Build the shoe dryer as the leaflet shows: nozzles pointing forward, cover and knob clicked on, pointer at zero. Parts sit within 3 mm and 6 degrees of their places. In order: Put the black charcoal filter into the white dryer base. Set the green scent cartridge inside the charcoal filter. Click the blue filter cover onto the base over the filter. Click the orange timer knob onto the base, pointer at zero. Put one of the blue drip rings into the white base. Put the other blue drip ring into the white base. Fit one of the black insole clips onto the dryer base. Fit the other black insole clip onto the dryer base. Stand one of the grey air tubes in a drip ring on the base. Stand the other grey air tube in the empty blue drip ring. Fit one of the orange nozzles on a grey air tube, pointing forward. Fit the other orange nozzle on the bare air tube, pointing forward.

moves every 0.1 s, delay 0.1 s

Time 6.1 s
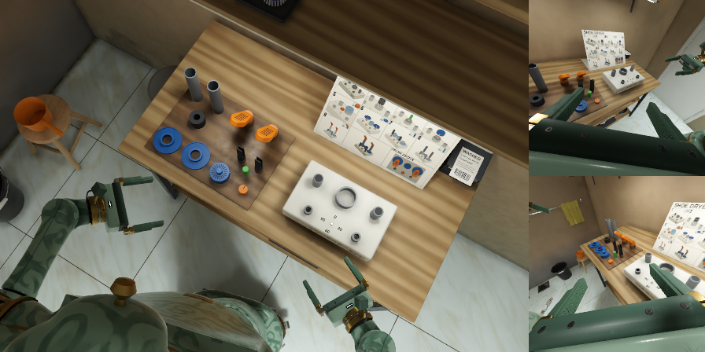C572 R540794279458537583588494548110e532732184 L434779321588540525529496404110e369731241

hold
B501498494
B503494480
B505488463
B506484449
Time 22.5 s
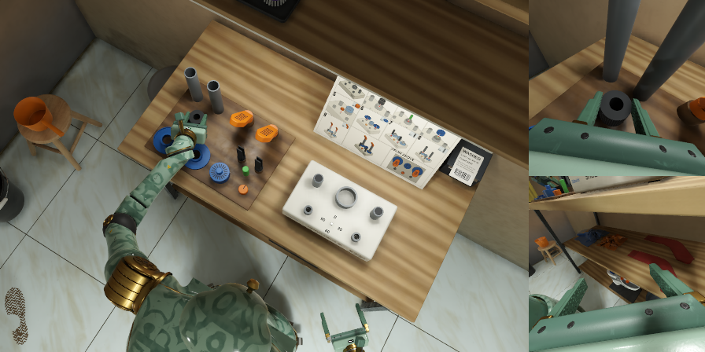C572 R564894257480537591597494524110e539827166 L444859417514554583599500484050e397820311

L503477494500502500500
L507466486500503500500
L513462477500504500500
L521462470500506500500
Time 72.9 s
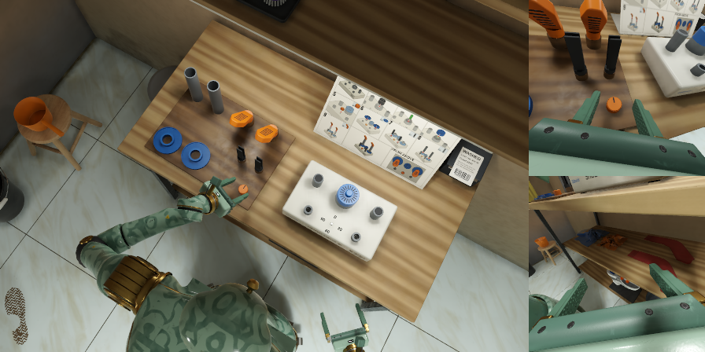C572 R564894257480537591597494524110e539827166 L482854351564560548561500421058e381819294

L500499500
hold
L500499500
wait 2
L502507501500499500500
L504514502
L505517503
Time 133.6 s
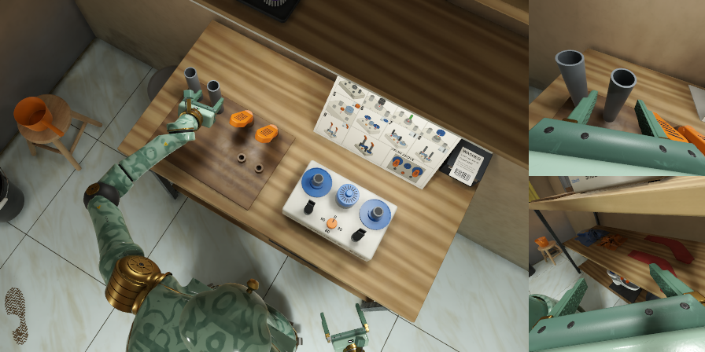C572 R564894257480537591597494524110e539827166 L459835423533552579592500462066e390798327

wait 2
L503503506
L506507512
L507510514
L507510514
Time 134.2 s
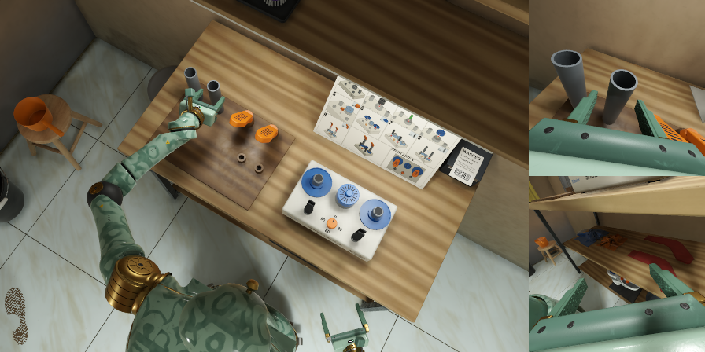C572 R564894257480537591597494524110e539827166 L460836426533552579592500462066e393798329

L505508512
L503507509
L502505505
L501502502500500500460
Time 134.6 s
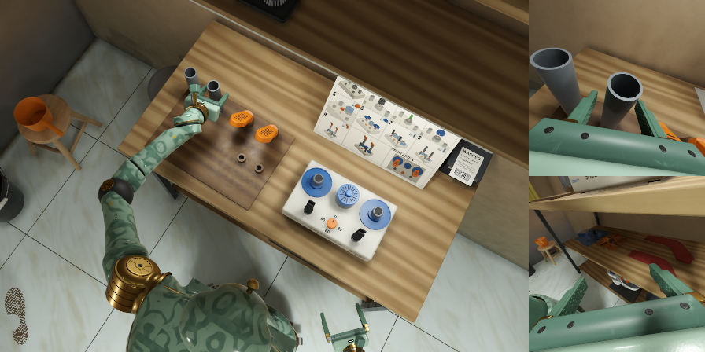C572 R564894257480537591597494524110e539827166 L463841431533552579592500462066e400800331

L500500501500500500460
L500500500500500500460
L500500500500500500460
hold
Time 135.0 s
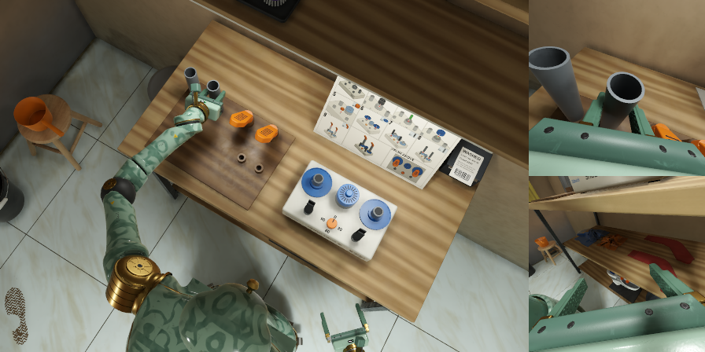C572 R564894257480537591597494524110e539827166 L463841431533552579592500462040e401800331

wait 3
L500492500
L501482499e496497500
L502472498
L505466496500502500500
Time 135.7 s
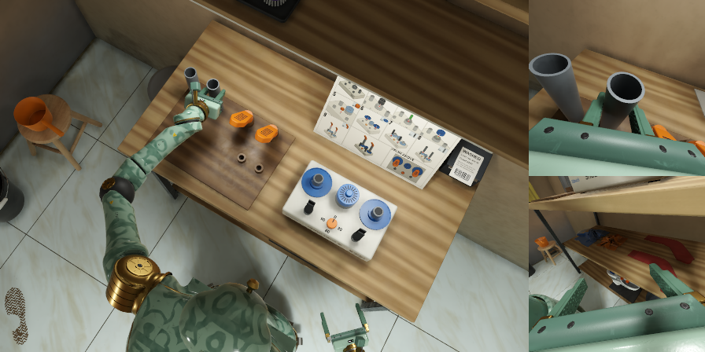C572 R564894257480537591597494524110e539827166 L463838432533552579592500462040e400799332

L511458492500504500500
L517454488500505500500
L523454484500505500500
L529455480500506500500
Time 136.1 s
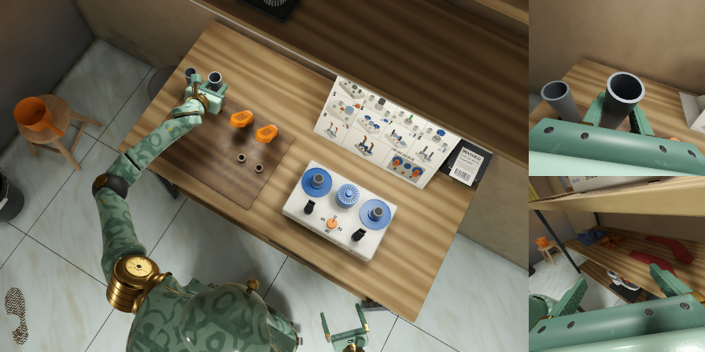C572 R564894257480537591597494524110e539827166 L467821428536552577591500458040e397793333

L533460478500506500500
L537463477500507500500
L540468475500507500500
L542472473500507499500
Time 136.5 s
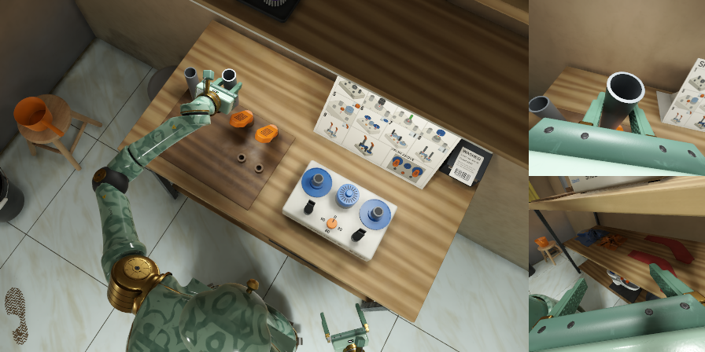C572 R564894257480537591597494524110e539827166 L481804419543552574586500450040e399789337

L544476472500508499500
L546481471500509500500
L547486471500509500500e529504506
L548490470500509500500e531504505
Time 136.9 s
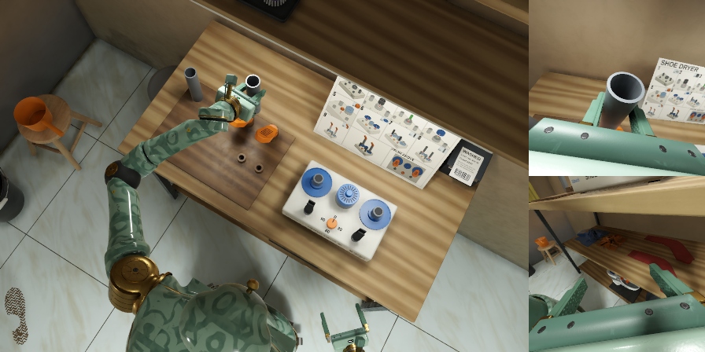C572 R564894257480537591597494524110e539827166 L499793407551552569580500440040e408787340

L547494469500509500500
L547497468500509500500
L547500468500509500500
L547503468500509500500
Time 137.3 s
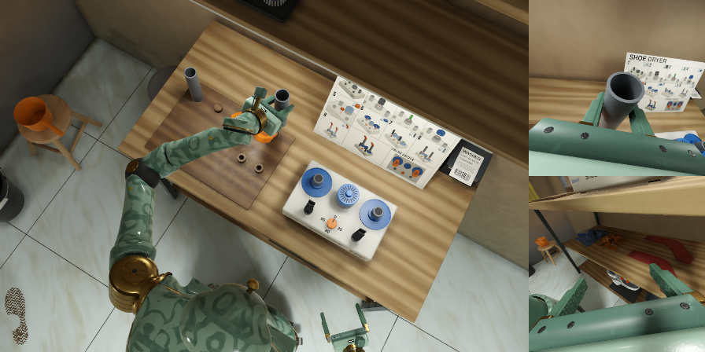C572 R564894257480537591597494524110e539827166 L520791394560552561572500430040e421789342

L547505467500509500500
L546506466500509499500
L545508466500509499500
L543510466500509500500e533508492
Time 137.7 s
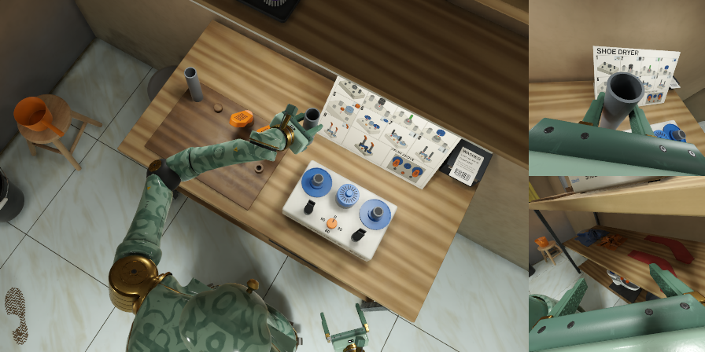C572 R564894257480537591597494524110e539827166 L540793379567552553562500421040e435790341

L543510465500508500500
L543511464500508500500
L541511464500508500500
L540511463500507500500
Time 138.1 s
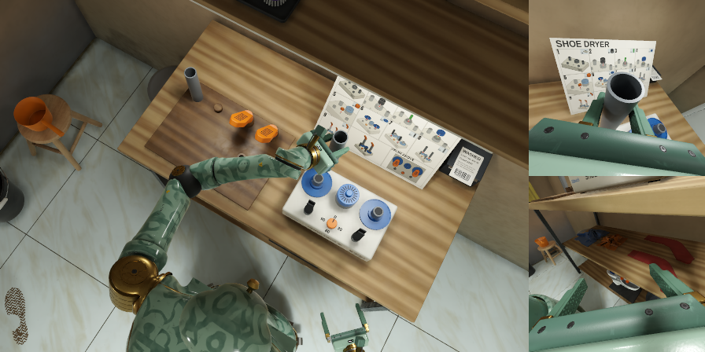C572 R564894257480537591597494524110e539827166 L559797364573552544551500414040e449793337

L540512462500507500500
L540512462500507500500
L539512462500506500500
L538511462500506499500
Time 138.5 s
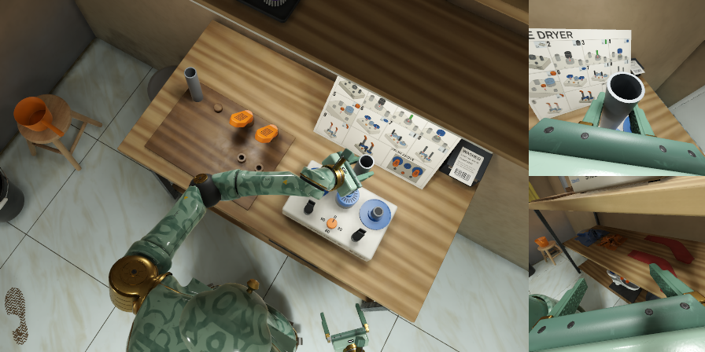C572 R564894257480537591597494524110e539827166 L576802348577552536542500409040e463793331

L534512464500505499500e528502477
L528512469500504500500e524503478
L520512477500503500500
L511511486
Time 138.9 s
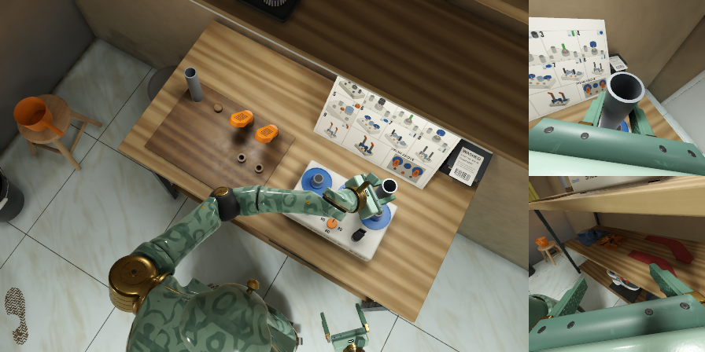C572 R564894257480537591597494524110e539827166 L591807333580552530535500406040e475793321

L505507494
L501503498
hold
hold
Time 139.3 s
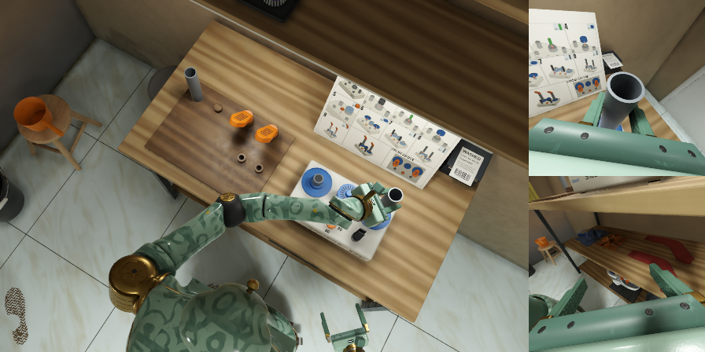C572 R564894257480537591597494524110e539827166 L594811329580552529534500406040e478794319

hold
L500500499
L499503499
L499504498
L498504498
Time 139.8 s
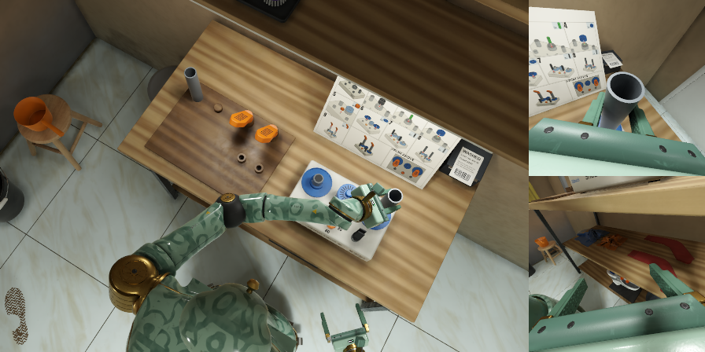C572 R564894257480537591597494524110e539827166 L594812329580552529534500406040e478795318

L498505499
L499506500
L500505500
L500504499
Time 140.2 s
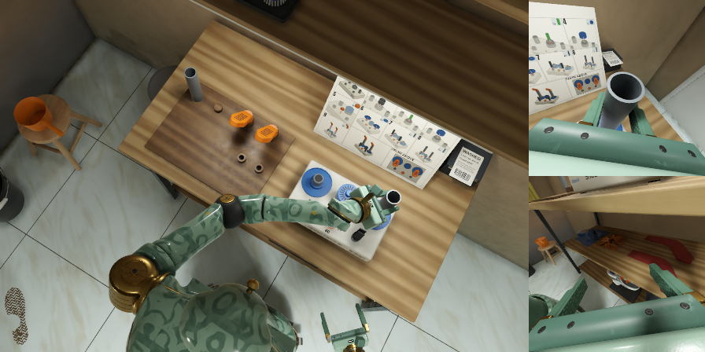C572 R564894257480537591597494524110e539827166 L593814328580552529534500406040e477796318

L499504499
L499505500
L500505500
L500505500
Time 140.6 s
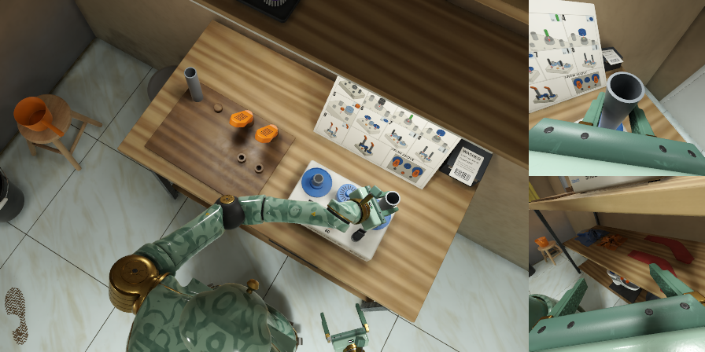C572 R564894257480537591597494524110e539827166 L593817328580552529534500406040e477797318

L500505500
L499505500
L499505500
L500505500
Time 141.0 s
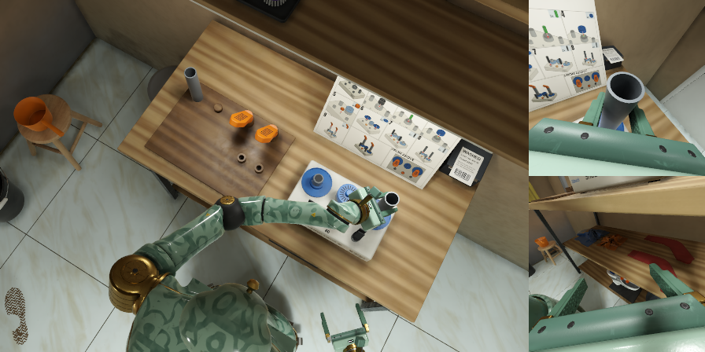C572 R564894257480537591597494524110e539827166 L593819328580552529534500406040e477797317

L500505500
L500505500
L500504500
L500504499
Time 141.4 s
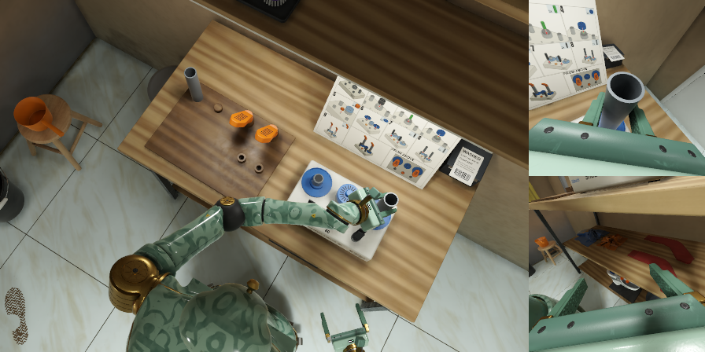C572 R564894257480537591597494524110e539827166 L593821328580552529534500406040e477798317

L499505500
L499505500
L499504500
hold
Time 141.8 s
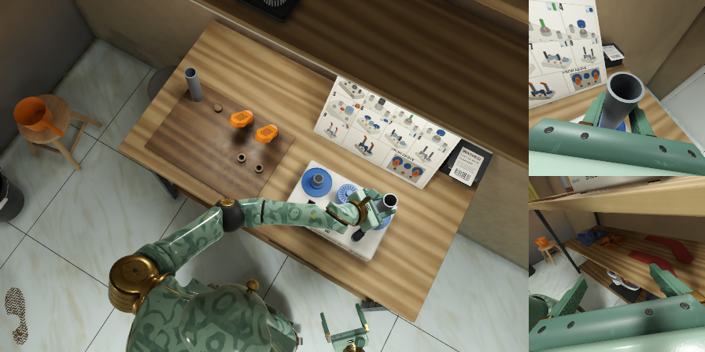C572 R564894257480537591597494524110e539827166 L593823328581551529534500406040e476799316

L500500500
hold
hold
hold
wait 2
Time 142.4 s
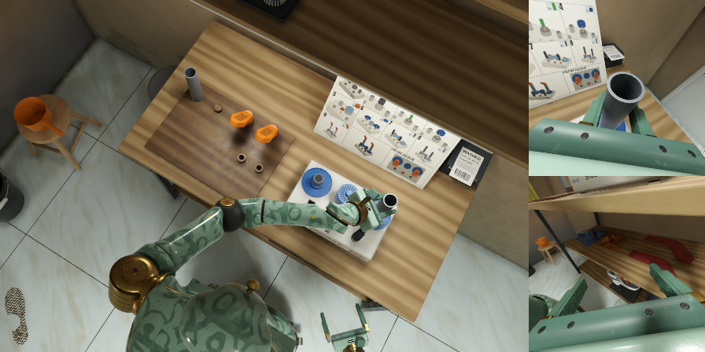C572 R564894257480537591597494524110e539827166 L593823328580552529534500406040e476799316

L500500500499500500517
hold
hold
hold
L495495499
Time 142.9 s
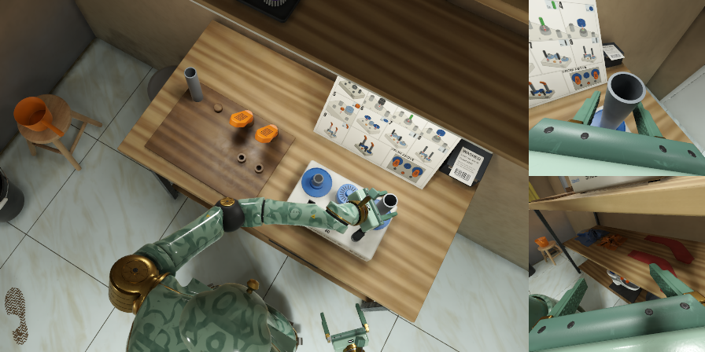C572 R564894257480537591597494524110e539827166 L594823328580552529534500406057e476799316

L488489496
L480485495
L473485497501499500500
L464488504500497501500
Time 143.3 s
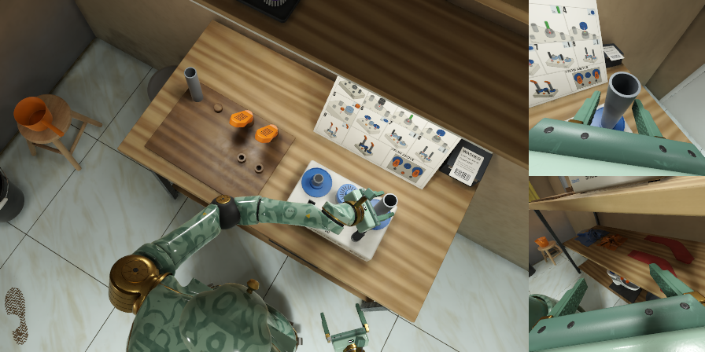C572 R564894257480537591597494524110e539827166 L589819327581552529534500406057e473800319

L457493513500495501500
L452497520500494500500
L450500524500494500500e458513512
L451501527500493500500
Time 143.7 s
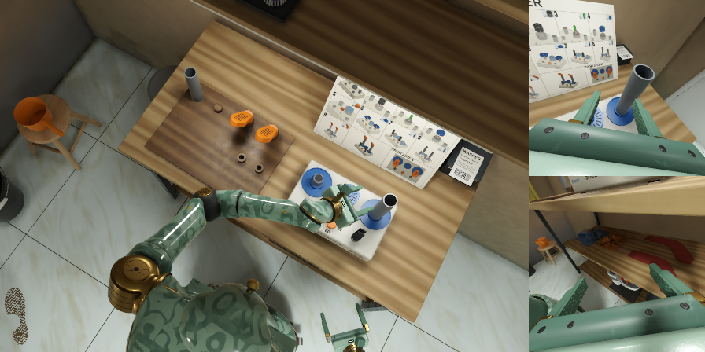C572 R564894257480537591597494524110e539827166 L572815332578552534540500408057e459805326

L452502529500491500500
L452503530500490501503
L453504531500490501500
L454503532500490500500
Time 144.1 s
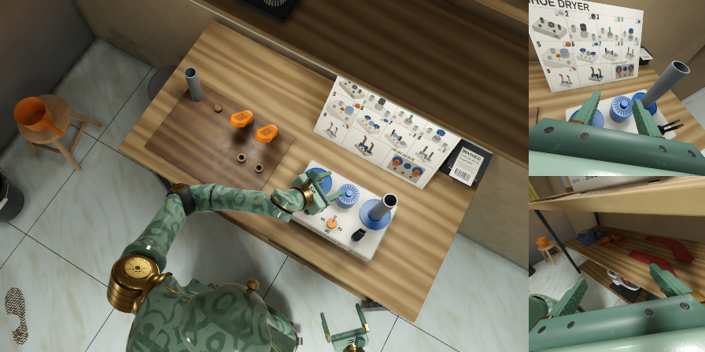C572 R564894257480537591597494524110e539827166 L551816344574552543551500414060e441808330

L454503533500489500500
L455503535500489501500e465500501
L456504535500488501500
L456504535500488500503
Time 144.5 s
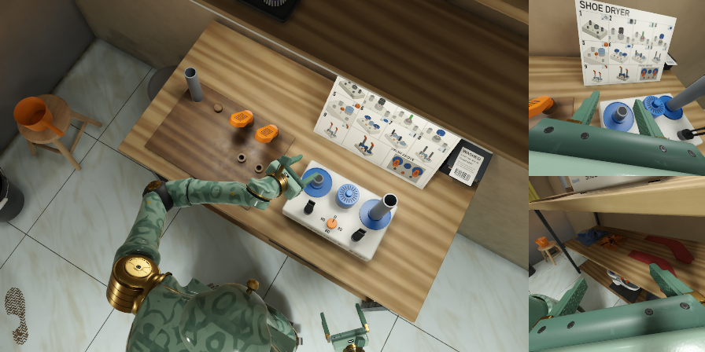C572 R564894257480537591597494524110e539827166 L532818358566552554563500422060e425808331

L457504535500489500500
L457504536500489500500
L457504537500489501500
L458504536500489501500
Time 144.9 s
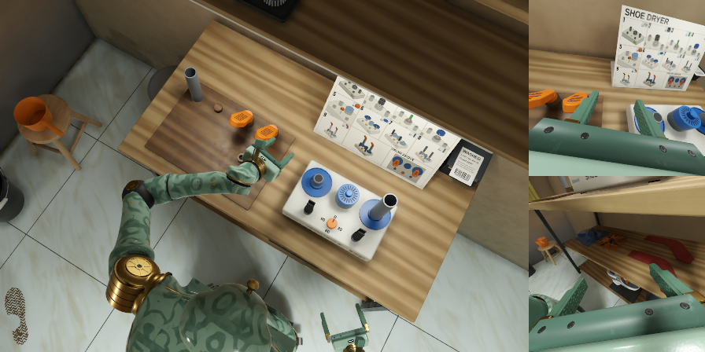C572 R564894257480537591597494524110e539827166 L511820376555553565577499436063e409804331

L457504536500488500500
L456505536500488500504
L457505535500489500500
L457506535500489500500
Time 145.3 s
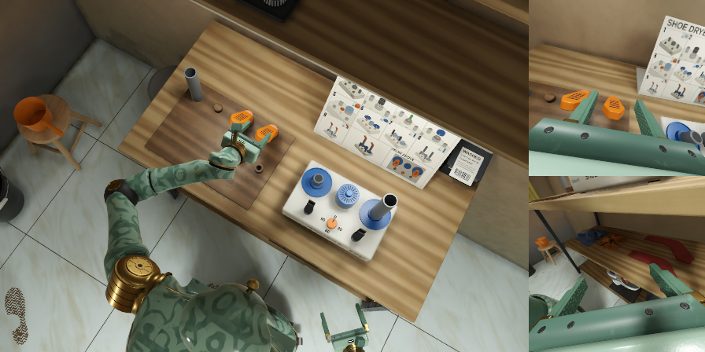C572 R564894257480537591597494524110e539827166 L496822390545553572585500448067e401801331

L457506534500489500500
L457506534500489501500e487495496
L457506534500490501500
L456507533500490500500
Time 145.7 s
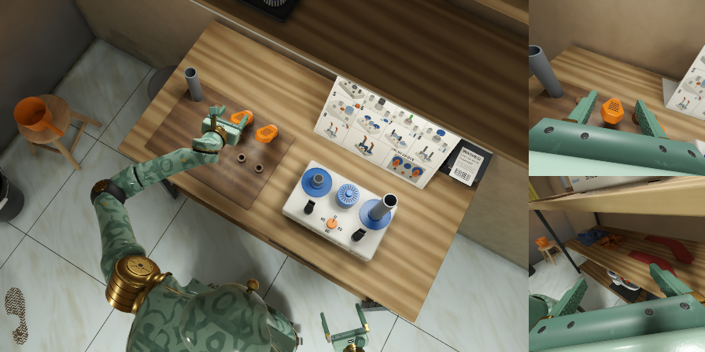C572 R564894257480537591597494524110e539827166 L477825405532554578592500462067e394798329

L456507532500491500500
L456508533500491500500
L457508533500492500500
L459509530500493500500
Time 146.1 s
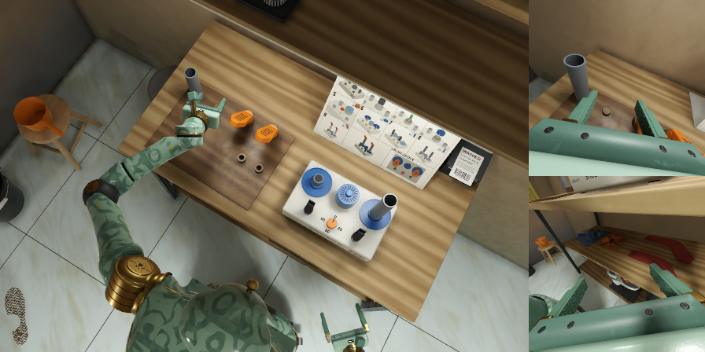C572 R564894257480537591597494524110e539827166 L456829422520554582597500476067e390794329

L464510527501495500500
L473509523501496500500
L483507517500497501500
L492505510500498501500
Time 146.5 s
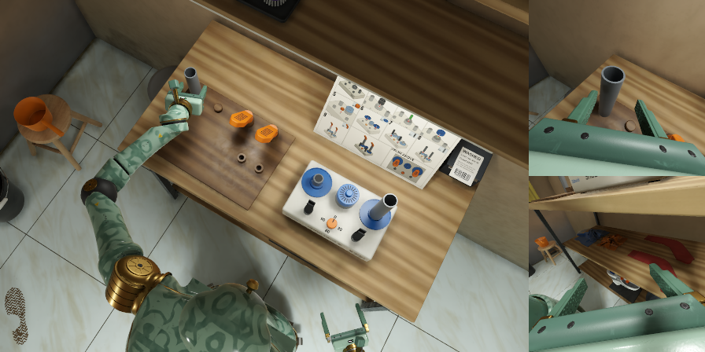C572 R564894257480537591597494524110e539827166 L444833432515554583598500483067e390794330

L496503505
hold
hold
hold
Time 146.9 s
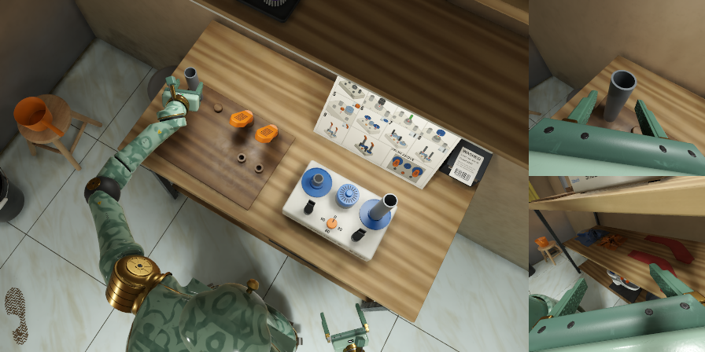C572 R564894257480537591597494524110e539827166 L441834435513554583599500484067e392794331

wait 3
L501499500
hold
hold
L500500499
L500501500
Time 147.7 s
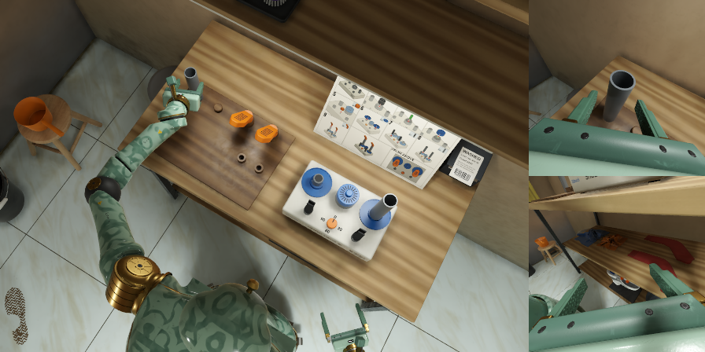C572 R564894257480537591597494524110e539827166 L441834435513554583599500484067e392794331

L501504506
L503508512500500499500
L503510514
L503510514
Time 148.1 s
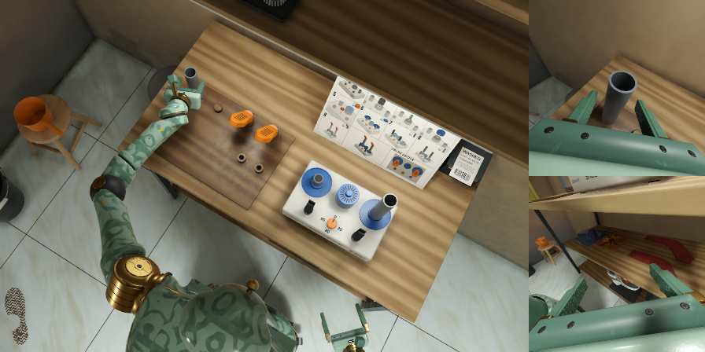C572 R564894257480537591597494524110e539827166 L442837438513554583599500484067e395795332

L502509511
L501507509
L500505506
L501502503501500500460
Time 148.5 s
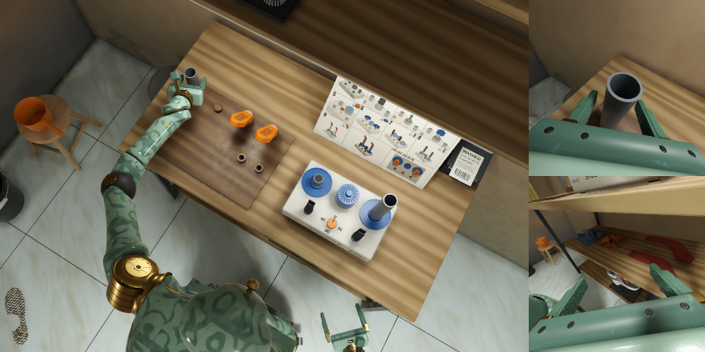C572 R564894257480537591597494524110e539827166 L443841443513554583599500484067e402796334

L500501500501500500460
L499500500500500500460
L499500500500500500490
L500500500500500500490
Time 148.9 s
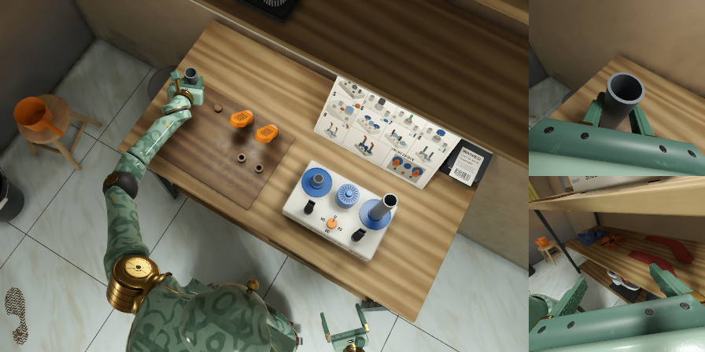C572 R564894257480537591597494524110e539827166 L443841444514553584599500484040e403796335

L500500500500500500490
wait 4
L500492500
L501483499
L506474498
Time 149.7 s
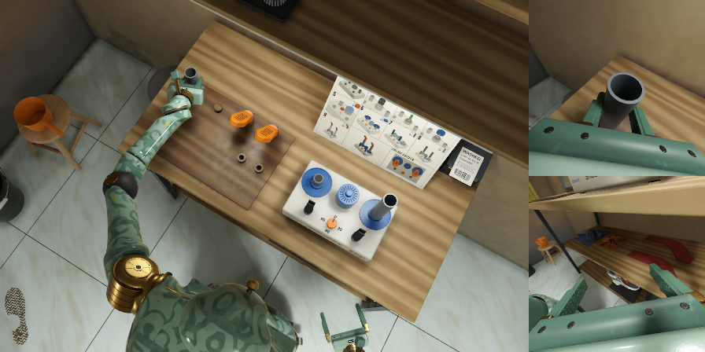C572 R564894257480537591597494524110e539827166 L443840444513553584599500484040e403796335

L514471496500502500500
L524467492500504500500
L533465488500505500500
L539466485500505500500
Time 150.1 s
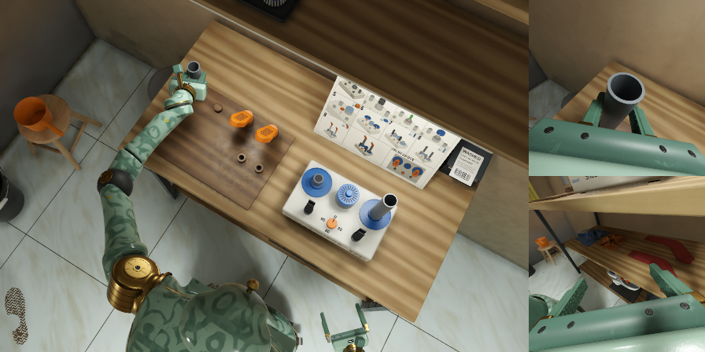C572 R564894257480537591597494524110e539827166 L449828442516553583598500481040e400792335

L542468483500506500500
L544471481499507499500
L544474479499508500500
L544476476500508500500
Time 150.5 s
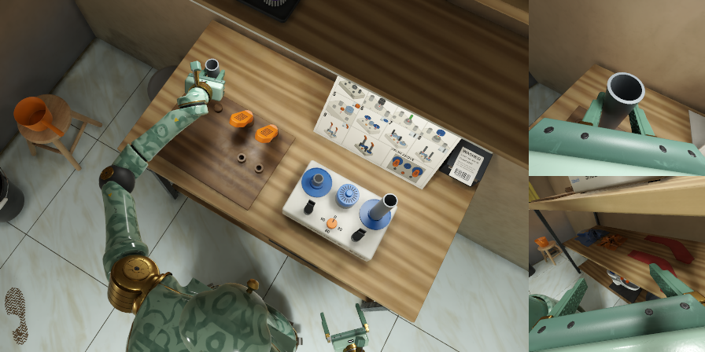C572 R564894257480537591597494524110e539827166 L466815435523554581596500473040e403790338

L545479473500509500500
L544482471500509499500e514503503
L544486469500509500500
L543490467500508500500
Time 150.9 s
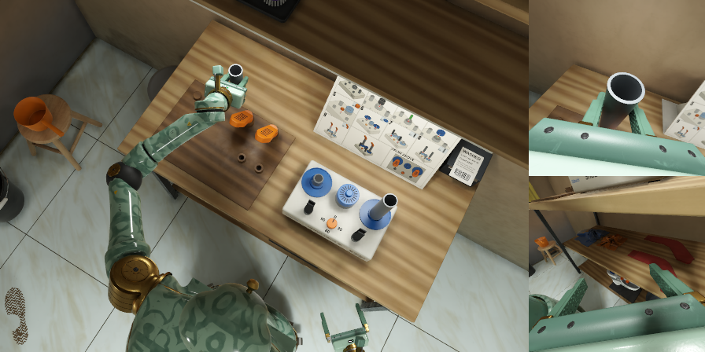C572 R564894257480537591597494524110e539827166 L485805423533554578592499461040e408789339

L543492465500509500500
L541494463500509499500
L540497461500509500500
L540500460500509500500
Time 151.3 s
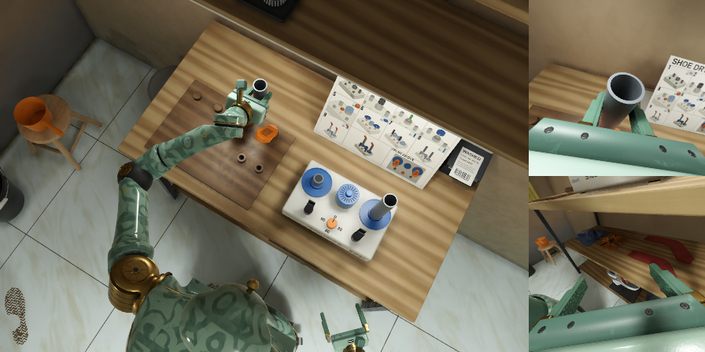C572 R564894257480537591597494524110e539827166 L503802408543553573586499450040e415791340

L539501460499509500500
L537503459499509500500
L537503458500509500500
L536505458500508500500
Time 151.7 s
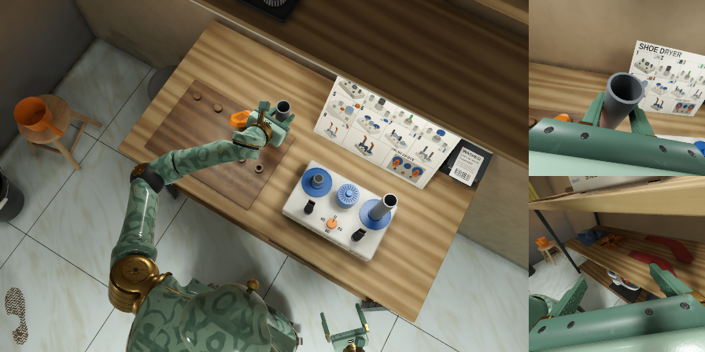C572 R564894257480537591597494524110e539827166 L520802391552554566579499439040e423794340

L536506458500508499500e525512494
L536507458500507499500
L534508459500506500500
L531509462500505500500
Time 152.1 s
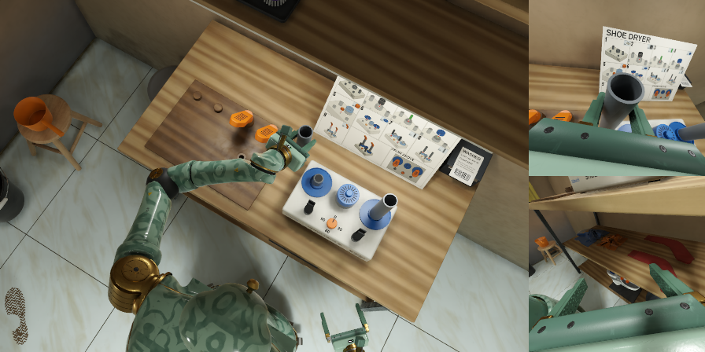C572 R564894257480537591597494524110e539827166 L535805372559553560572499430040e433798337

L527510468500504500500
L519510477499503500500
L511509487500502500500
L505506494
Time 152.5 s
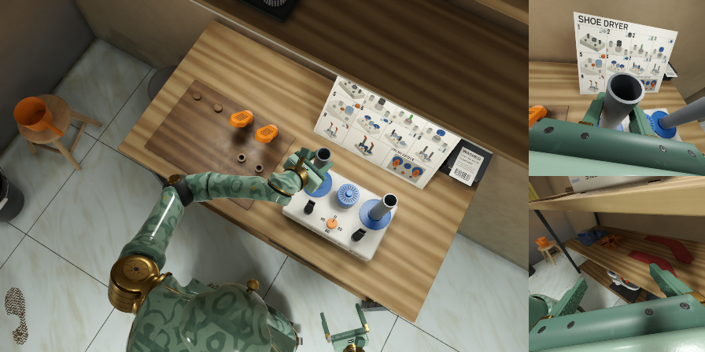C572 R564894257480537591597494524110e539827166 L546809359563554557567499426040e442802334

L502503497
hold
hold
hold
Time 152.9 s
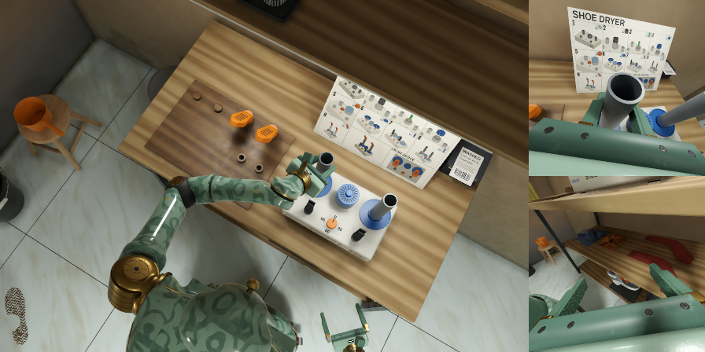C572 R564894257480537591597494524110e539827166 L548811357563553556567499426040e443803333

hold
hold
hold
L499499500
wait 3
L500501500
L499503499
L499505499
L499505499
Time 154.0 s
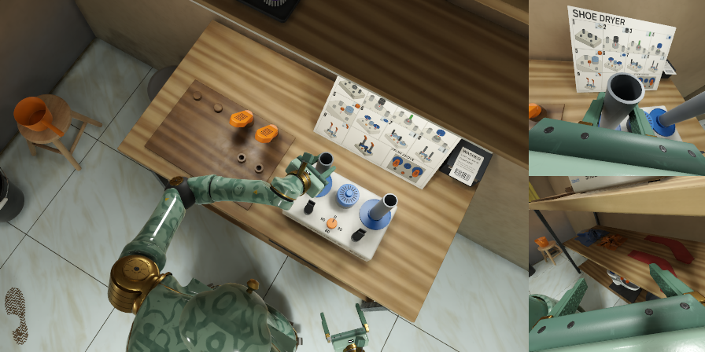C572 R564894257480537591597494524110e539827166 L548812357563553556567499426040e443803333

L499505500
L500504500
L500505500
L500505499
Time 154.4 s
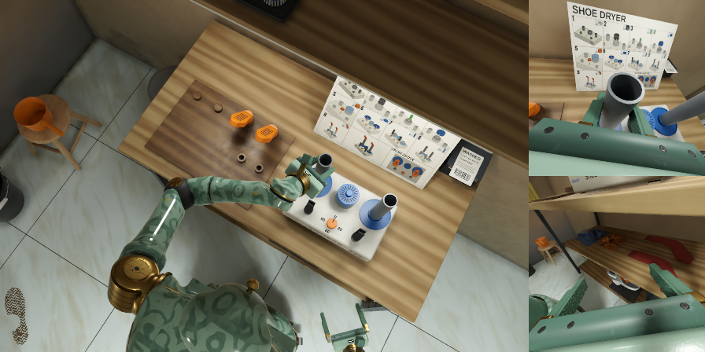C572 R564894257480537591597494524110e539827166 L548814357563553556567499426040e443804332

L499505500
L499505500
L499505500
L500505500
